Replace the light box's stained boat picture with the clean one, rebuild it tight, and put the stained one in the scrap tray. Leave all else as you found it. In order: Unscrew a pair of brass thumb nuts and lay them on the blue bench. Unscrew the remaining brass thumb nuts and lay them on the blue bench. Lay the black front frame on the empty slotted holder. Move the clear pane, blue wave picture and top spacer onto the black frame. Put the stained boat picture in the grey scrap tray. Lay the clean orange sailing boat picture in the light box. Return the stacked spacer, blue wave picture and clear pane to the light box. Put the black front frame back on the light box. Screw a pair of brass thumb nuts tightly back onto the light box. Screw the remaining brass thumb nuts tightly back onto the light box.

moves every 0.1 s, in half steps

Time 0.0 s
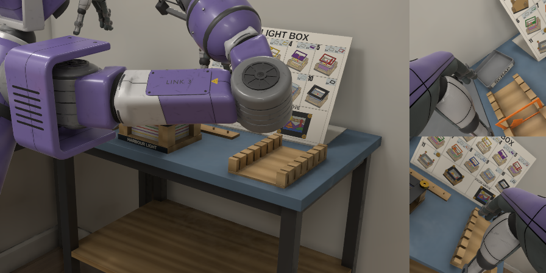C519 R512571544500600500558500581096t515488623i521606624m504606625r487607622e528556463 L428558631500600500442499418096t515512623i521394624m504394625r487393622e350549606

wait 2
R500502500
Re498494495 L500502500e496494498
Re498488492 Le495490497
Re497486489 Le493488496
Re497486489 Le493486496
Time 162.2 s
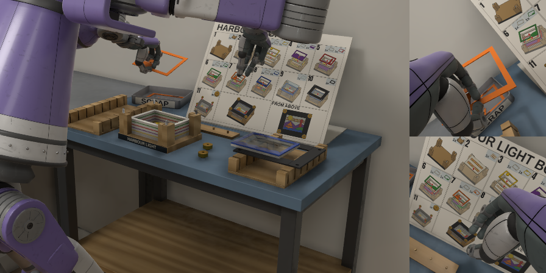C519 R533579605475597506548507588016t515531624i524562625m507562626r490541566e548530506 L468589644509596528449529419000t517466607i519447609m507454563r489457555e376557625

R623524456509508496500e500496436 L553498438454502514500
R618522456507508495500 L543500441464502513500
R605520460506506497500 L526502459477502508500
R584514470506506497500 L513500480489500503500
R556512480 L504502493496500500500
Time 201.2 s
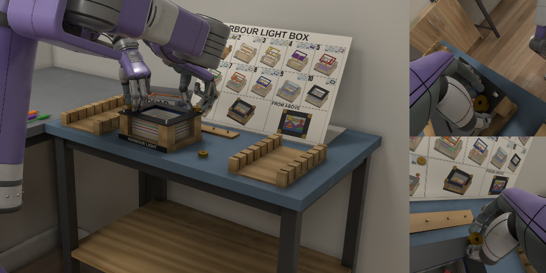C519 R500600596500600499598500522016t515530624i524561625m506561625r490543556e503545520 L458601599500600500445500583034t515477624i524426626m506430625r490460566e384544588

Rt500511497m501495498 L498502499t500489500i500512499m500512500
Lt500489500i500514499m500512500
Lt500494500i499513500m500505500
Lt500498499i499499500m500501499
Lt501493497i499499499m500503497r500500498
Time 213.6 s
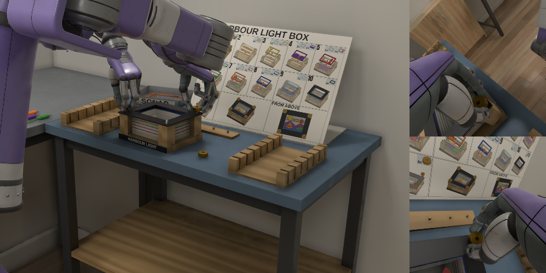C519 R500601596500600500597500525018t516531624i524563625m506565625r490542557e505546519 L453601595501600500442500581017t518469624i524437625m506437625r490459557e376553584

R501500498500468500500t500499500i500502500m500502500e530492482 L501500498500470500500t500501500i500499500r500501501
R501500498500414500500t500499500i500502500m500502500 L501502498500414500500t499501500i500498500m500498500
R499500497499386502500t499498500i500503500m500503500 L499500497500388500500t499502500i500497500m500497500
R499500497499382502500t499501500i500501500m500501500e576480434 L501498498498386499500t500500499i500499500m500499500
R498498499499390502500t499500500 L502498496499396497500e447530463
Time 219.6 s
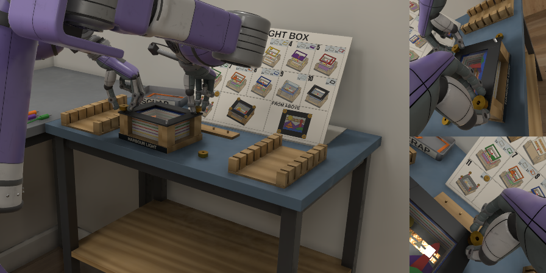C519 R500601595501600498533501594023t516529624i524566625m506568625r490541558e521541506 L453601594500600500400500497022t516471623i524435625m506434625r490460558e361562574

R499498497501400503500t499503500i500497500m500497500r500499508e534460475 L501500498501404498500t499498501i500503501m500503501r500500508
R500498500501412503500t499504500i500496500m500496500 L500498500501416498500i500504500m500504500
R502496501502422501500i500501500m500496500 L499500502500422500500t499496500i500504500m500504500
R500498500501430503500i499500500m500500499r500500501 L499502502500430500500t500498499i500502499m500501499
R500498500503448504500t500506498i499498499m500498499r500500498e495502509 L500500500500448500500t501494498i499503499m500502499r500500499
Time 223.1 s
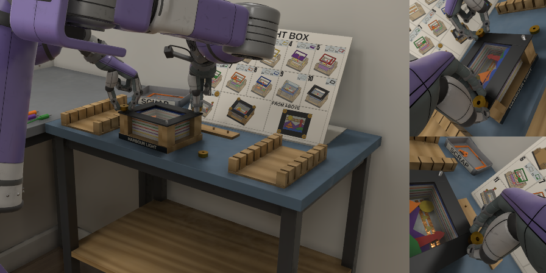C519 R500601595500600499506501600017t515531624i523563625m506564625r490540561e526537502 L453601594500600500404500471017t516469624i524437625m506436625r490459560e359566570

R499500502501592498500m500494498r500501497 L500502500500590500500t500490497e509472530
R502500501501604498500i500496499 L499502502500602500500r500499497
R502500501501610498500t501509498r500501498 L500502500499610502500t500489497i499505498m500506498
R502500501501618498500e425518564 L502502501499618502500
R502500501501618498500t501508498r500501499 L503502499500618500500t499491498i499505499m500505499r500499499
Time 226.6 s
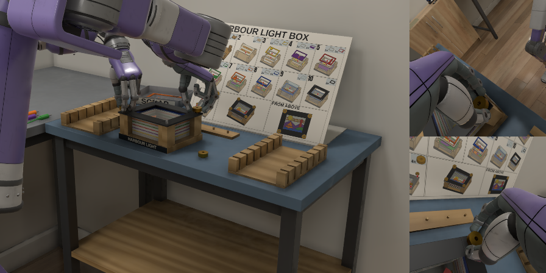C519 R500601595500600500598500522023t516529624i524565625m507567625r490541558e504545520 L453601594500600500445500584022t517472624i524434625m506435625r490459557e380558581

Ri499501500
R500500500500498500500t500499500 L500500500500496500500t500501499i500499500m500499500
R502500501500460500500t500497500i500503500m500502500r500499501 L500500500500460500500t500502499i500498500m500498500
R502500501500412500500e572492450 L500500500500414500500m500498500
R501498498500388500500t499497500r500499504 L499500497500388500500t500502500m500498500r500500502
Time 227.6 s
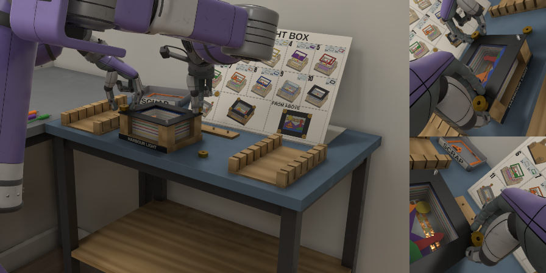C519 R500601595501600498500502600024t515528624i524567625m507566626r490540566e525538503 L453601594500600500407500464025t515474624i524434625m507434625r490460566e360568569

R502496501501422503500t500504500m500495500 L500500500501422498500i500504500m500505500
R502498501501428503500t500503500i500496500m500501499 L500500500500426500500t500496500i500504500m500504500
R501498503504450502500t499500500i500499500m500499499 L500500500500448500500t501499500i499500500m500501500
R500500500502476501500t499504499m500497499 L500500500500476500500t501494498i499501499m499502498r500500498
R498500499500516500500t499508498i500498499m499494499r500500497 L498502499499518502500t501490497i499503499m499504498r500500497
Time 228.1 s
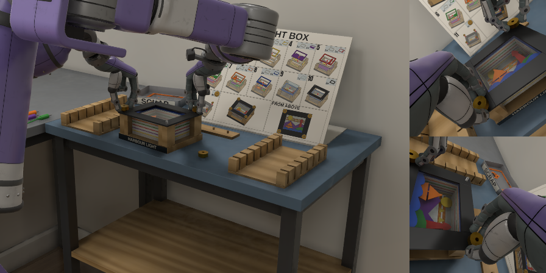C519 R500601595500600499458500591020t516529624i524564625m507564625r490540566e525538503 L453601594501600500431501428019t515470624i523436625m506436625r490460565e365575563

R500500500498552499500t500511497i499496499m499494498e509496491 L498502499499554502500t501490497m499505498
R500500500498572499500i499497499r500500497 L500500500500574500500i500505499m500506498r500500497
R500500500500582500500m500494498r500500497 L500500500500582500500r500500497
R500500500501590498500r500500497 L500500500500588500500t499492498
R502500501501594498500r500500497 L500500500500594500500r500500497e513470532
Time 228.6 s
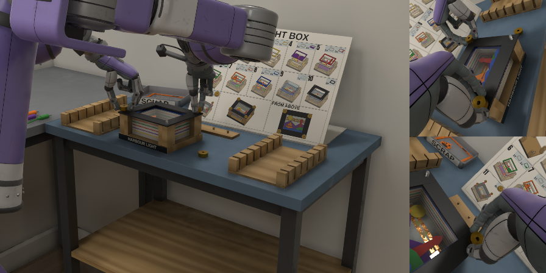C519 R500601595500600499526501596017t515531624i523563625m506564625r490540561e525538503 L453601594500600500401500490017t516469624i524437625m506437625r490460561e359566571

R501500503501608498500i500497499r500500497 L499500502499608502500t499491498
R502500501501618498500e437520559 L500502500499618502500r500499497
R502500501501622498500r500501498 L500502500500620500500
R500500500501614498500t501506498i500498499m500495498 L500500500501614498500t499494498i499503499m500504499
R501500498499576497500t500502500i499500500m500499500r500500501 L501500498500576500500t500498500i500501500m500501500r500501501
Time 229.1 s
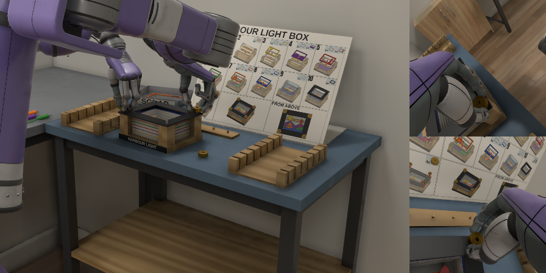C519 R500601596500600500596500529018t516531624i524563624m506564625r490541558e508544518 L453601595500600500439500579017t515470624i523438625m506437625r490459557e376560580

R499498497498522499500t500499500i500501500m500501500 L501500498500522500500t501500500i500499500m500499500
R501498498500456500500i500502500m500502500e540488476 L501500498500456500500t500501500i500498500m500498500
R501500498500404500500t500499500i500502500m500502500 L500502500502404501500t500501500i500497500m500497500
R501500498499380502500t500498500i500503500m500503500 L500500500500382500500t500502500i500497500m500497500
R499500497499378502500t500500499i500501500m500501500e576480434 L500498500499380497500t500501500i500499500m500499500
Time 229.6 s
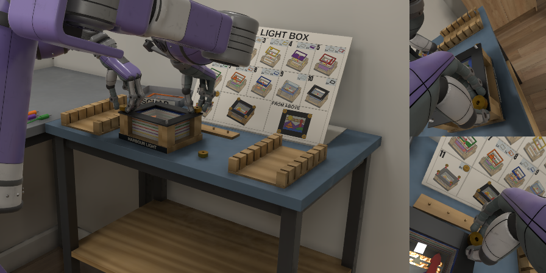C519 R500601595500600499561501579023t516528624i523566624m506567626r490540559e517542511 L453601594499600500404499528023t516472624i524434625m506433625r490460559e367562576

R499500497501388503500t500499500m500501500r500500501 L500498500500390496500r500500501
R498500499501400503500i500500501r500500504e539470464 L501498498502402496500i500499500r500500503e473526465
R500500500501408503500t499503501i500498501m500495500r500500507e525458482 L503498499501410498500t499496500i500503500m500504500r500500507
R502496501501418503500t499504500m500499500 L502498501499418497500i500498500
R502498501502424501500i500495500 L500500500498424499500m500504500
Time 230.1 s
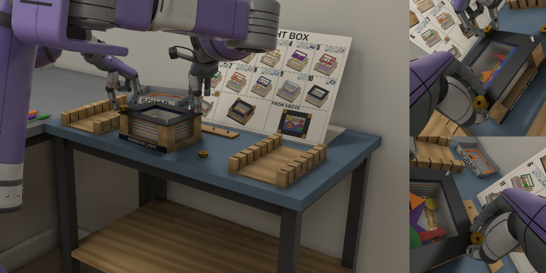C519 R500601595501600498482502598020t515530625i523565625m506566626r490540566e526534503 L453601594500600500415500448021t514471625i524434625m506436625r490460565e360569568

R501498503502432501500t500502499i500499500m500498499 L500500500500432500500t501497499i500499500m500500499
R501498503502454501500t500506498i500498499m500495498r500500498 L500500500500454500500t502493498i500503500m500502499r500499498
R502498501502484501500t500511497i499497499m500494498r500500497 L500500500500486500500t502489497i499506499m500505498r500500497
R500500500500522500500i499497499 L502500501502524501500t501491497
R500500500500554500500i499496499m500495499r500500497e508498489 L502500501501556503500t501490497i499504499m500506498r500500497
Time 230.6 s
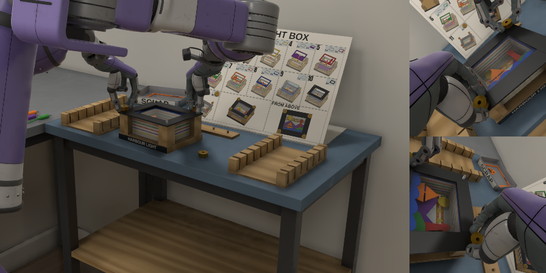C519 R500601595500600499468501595017t516531624i523563625m507564625r490540563e525535503 L453601594500600501422500437018t515469624i523436625m506436625r490460563e363573565

R499500502500570500500t500510497i500496499m499494498r500500497e502518488 L500500500499570502500r500500497
R502500501500578500500 L500500500500576500500t500491498m500504499
R502498501501588498500t501511497r500500497 L500500500500586500500t500493499i500502500r500500497
R502498501501594498500 L500502500500592500500t500491498i500503500
R502500501501606498500 L500502500499604502500t500490497i500504499m500505498r500499497e538480531
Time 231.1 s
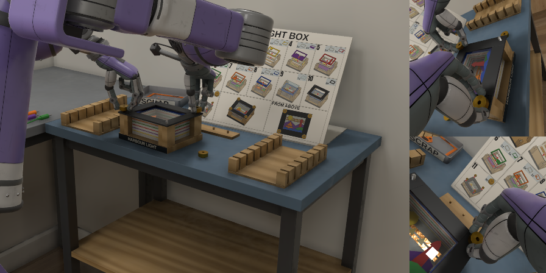C519 R500601595500600499543501590017t516532624i524563625m506564625r490541559e523540504 L453601595500600501400500508017t516468624i523436625m506436625r490460559e360562573

R502500501501612498500m500493498r500501497 L500502500499612502500
R502498501501620498500e423516568 L501502498500620500500
R503498499501612498500t500508498i499497499m500495498r500500499 L501500498500612500500t499493498i500502499m500504498r500499499
R501498498499578497500t500503499i500499499m500499499r500499501 L501500498500580500500t500498500i500501500m500501500r500500501
R502498496498528499500t500501500i500501500m500501500r500499502 L501500498500530500500t500501500i500499500m500499500
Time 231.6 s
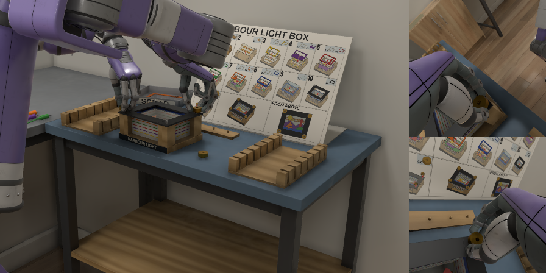C519 R500601596500600500597500525018t516531624i524563625m506564625r490541557e505545519 L453601595500600500443500582018t516469624i524436625m506436625r490459557e378559581

R502498496500462500500t500499500i500502500m500501500 L499500497500462500500t500501500i500498500m500498500r500501501
R501500498500410500500t500499500i500502500m500502500e576488447 L499502497500408500500t500502500i500497500m500497500
R499500497500386500500t499499499i500503500m500503500 L501500498500386500500t500502500i500496500m500497500
R499500497499380502500i500502500m500502500 L500498500501382498500t500501499i500499500m500499500
R499500497499386502500t499499499e560478443 L503496499499390497500t500501500r500500501e446528458
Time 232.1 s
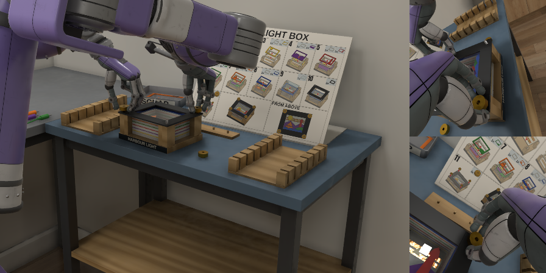C519 R500601595500600499547501588023t516529624i524566625m506567625r490540559e520542508 L453601594499600500401499511024t515472624i524433625m506433625r490459558e363562576

R498500499501394503500t500498500r500500501e544468460 L501498498499398497500t500501500r500500504e474542455
R498500499501404503500t499503501i500497501m500495500r500500508e529458479 L500500500501408498500t500497501i500502501m500504501r500500508
R500500500501416503500t499503501 L499500502501418498500t500496500i500503500
R502496501501426503500i500496500m500498500 L502498501501426498500t500495500i500504500m500505500
R500498500502432501500t500501499i500499499m500499499r500500501 L502500501500432500500t500498499i500501500m500501499
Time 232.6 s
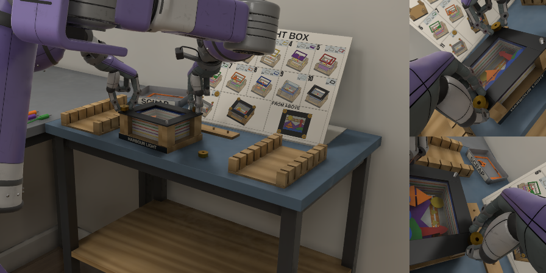C519 R500601595500600498471502596019t515530625i524563626m506565626r490540566e526535503 L453601594500600500421500439019t515470625i524436625m506435626r490459566e362572566

R500498500504452502500t500506498i499498499m500497498r500500498 L500498500502452501500t500494498i499501499m500503498r500500499
Rt500510497i499496499m500495498r500500497 Lt501490497i499503499m500505497r500500497
R499500502500520500500t500509498i499497499m500497499r500500497 L500500500500522500500t501489497i499504499m500506498
R497500501498556499500t499507498r500500497e507510488 L500500500500556500500i499505499r500500497
R500500500498574499500t499508498i500497499m500497499r500500497 L500500500500574500500r500500497
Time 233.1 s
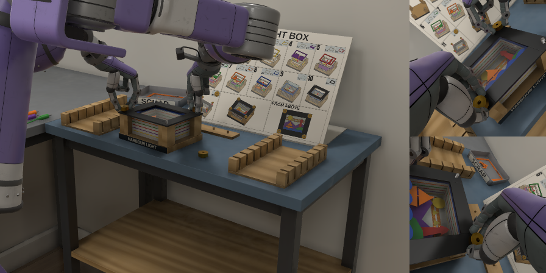C519 R500601595500600499481501598017t514531624i523562625m506564625r490540562e526537502 L453601594500600500415500448017t515468624i523436625m506436625r490459562e362572566

R502500501501582498500t501509498m500495499r500500497e495522497 L500500500500582500500
R502498501501588498500t502510497i500497499m500494498r500500497 L500500500500588500500r500500497
R502500501501598498500 L500500500500596500500e515470531
R502500501501608498500i499496499r500501497 L500502500499606502500r500499497
R502500501501618498500t500509498 L500502500500616500500
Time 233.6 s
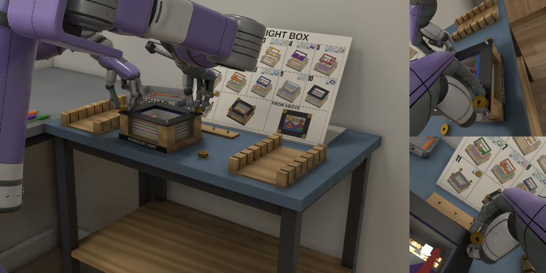C519 R500601595500600499564501577017t516532624i524562625m507564625r490541558e519543507 L453601595499600500405499532017t516468624i523436625m506436625r490459558e363563575

R502500501501622498500e420514571 L501502498500622500500
R501498498499608497500t500506499i499497500m500496499 L501500498500610500500t500494498i500503499m500503499
R502498496499568497500t500502499i500499500m500499500r500500501 L501500498500570500500t500499500i500501500m500501500
R500500496500516500500t501500500i500501500m500501500 L501500498500516500500t500501500i500499500m500499500r500500501
R502500496500450500500i500502500m500501500 L499500497502450501500i500498500m500498500
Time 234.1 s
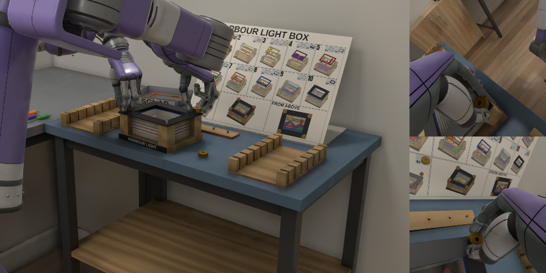C519 R500601596500600500595500530019t516530624i524563625m507565626r490541558e505546519 L453601595500600500438500578020t516471624i523436625m506436625r490458558e379559581

R501500498500400500500t500499500i500502500m500502500e578488442 L498502499502400501500t500501500i500497500m500497500
R501500498500378500500t499498500i500502500m500503500 L498500499500380500500t500502500i500497500m500497500
R499500497499378502500t498499499m500502500 L501498498499380497500t500501500i500499500m500499500
R499500497499386502500t499500499e558478447 L503498499500388496500r500501500e446522465
R498498499501394503500t499501500i500499500m500498500r500499507e544462464 L503498499500398496500t500499500i500500501m500501500r500501508
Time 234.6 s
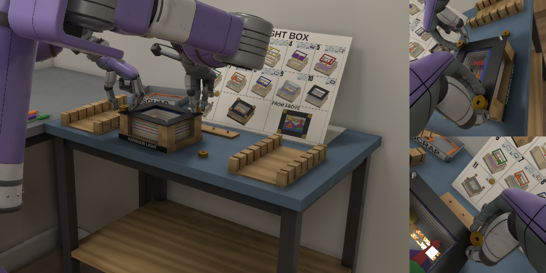C519 R500601595501600498525502597023t515528624i524566625m507568626r490541558e522542504 L453601594499600500401499488024t515472624i524433625m506433625r490459558e360564573

R498498499501406503500t500503501i500496500m500494500r500499508e529456484 L500498500499410497500t500496500i500503500m500505500r500501508
R500498500501416503500 L502498501501418498500i500504500
R502498501504422502500t500501500i500499500m500499499 L500500500500422500500t499500500i500501500m500500499
R502496501504436502500t500504498i499499499m500498498r500500499 L500498500500436500500t500496499i500502500m500501499r500500499
R500498500502460501500t500509497i499497499m499497498r500500497 L500498500500462500500t501492498i499503499m500503498r500500497
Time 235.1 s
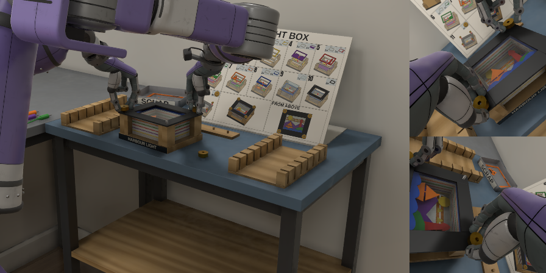C519 R500601595500600499459501591019t516530624i524563625m507564625r490540565e525537503 L453601594500600500430500429020t515470624i524436626m506435625r490460566e363573566

R499498502500496500500t500510497m499496499 L500500500500498500500t501489497i499505498m500505498
R499500502500536500500t499507498m500497499r500500497e506500489 L500502500500538500500r500500497
R500500500500564500500t499508498r500500497 L500500500502564501500i500506498m500505499r500500497
R500500500500578500500 L500500500502578501500t501490497
R500500500500586500500m500496499r500500497 L500500500499586502500i499506499r500500497
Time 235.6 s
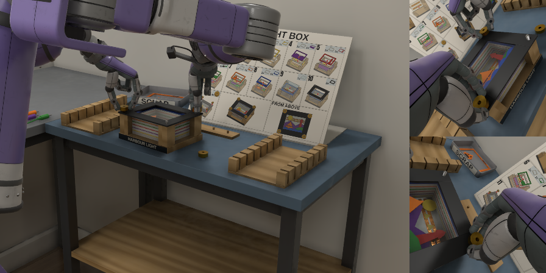C519 R500601595500600499502501600018t514531624i524562625m507564625r490540560e526538502 L453601594500600501406500467017t515468624i524437625m506437625r490460561e359567569

R500500500501592498500t501509498i499496499 L500500500499590502500i499505499
R502500501501600498500t502509498m499495499r500501497 L500502500500596500500r500499497e525478529
R502500501501610498500m499494498 L500502500500608500500
R502500501501614498500 L500502500500614500500
R502500501501620498500m500495498r499501499e415514570 L501502498499620502500r500499498
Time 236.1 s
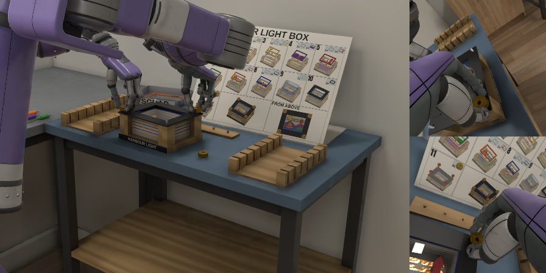C519 R500601596500600500584500555017t515531624i523562625m506564625r490541557e515544512 L453601595500600501419500558017t516468624i524437625m506437625r490459558e368560578

R501498498499596497500t500505498i500498499m500498499 L501500498500596500500t500495499i499502499m500502499r500500499
R501498498498554499500t500501500i500501500m500501500r500500501 L501500498500556500500t500499500i500499500m500500501r500500501
R500498496500522500500t500499500r501499501 L499500497500522500500t500501500m500499500
Rt500499500i500502500m500502500 Lt500501500i500498500m500498500
Rt500498500i500502500m500503500 Lt500501499i500498500m500498499
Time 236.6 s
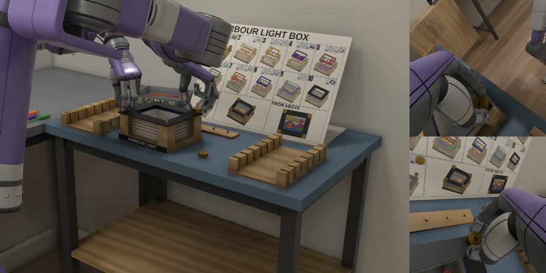C519 R500600595500600500598500521021t515529624i524565625m506566625r491541558e504545520 L453601594500600500445500584021t515471624i524435625m506435625r490458558e380558581

Ri500502500 Li500498500m500498500
Rm500501500 Lm500499500
R499500502500472500500t500497500i500503500m500502500 L500500500502474501500t500502500i500497500m500498500
R501502503500426500500t500497500i500503500r500500503e561492458 L500500500502426501500i500498500m500498500
R503500499500394500500t500497500r500499505 L500500500500394500500i500498500
R500498496499382502500r500499506 L500498500499382497500t500502500m500499500r500501504
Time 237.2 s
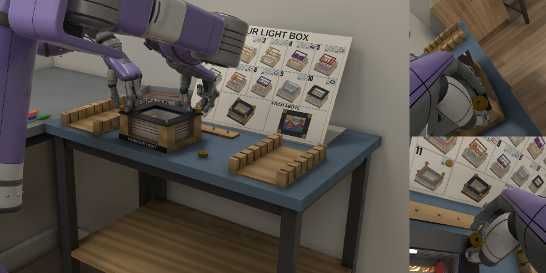C519 R500601596501600499579500561029t515525624i524569625m506569625r491541560e514543513 L453601594499600501414499552026t515473624i524432625m506432625r490458558e369560578

R499500497499384502500t500503500i500499500m500499500r499500506e567478438 L501498498499386497500t500500501r500501508e432520462
R500500500501392503500t500508499i500496499m500497499r499500502 L501498498499394497500t500495500i499502500m500502500r500501506e461538454
R500500500501400503500t500503500i500496500m500496500r500500502e536464471 L502500501501402498500t500497501i500503501m500503501r500500504
R500500500501410503500t500504500i500495500m500496500r500500501e522462489 L502500501501412498500t500496500i500504500m500504500
R504498502501422503500m500501500 L500498500501420498500t500497500i500504500m500504500r500500501
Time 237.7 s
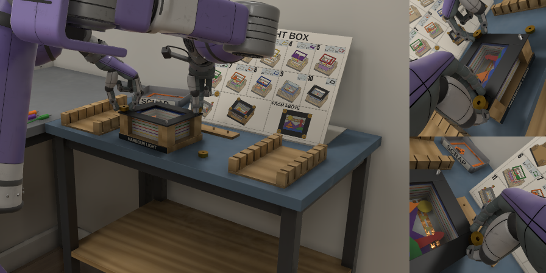C519 R500601595501600499496501600021t515530624i524565625m506566625r490540566e526536503 L453601594500600500408500461022t515471624i524434626m506435625r490459566e360568569

R502498501501430503500t500500499i500501500m500499500 L500500500501426498500t500498500i500502500m500501500
R501498503502442501500t500504498i500499499m500498499r500500499 L500500500500442500500t500495498i500502499m500503499r500500499
R501498503502464501500t500508498i499497499m500495499r500500497 L500500500500466500500t501490497i499504498m500504498r500500497
R499500502500500500500t500510498i499496499 L500500500500500500500t501491497
R499500502500538500500m500497499r500500497 L499500502501540503500t502492498i499505499r500500497
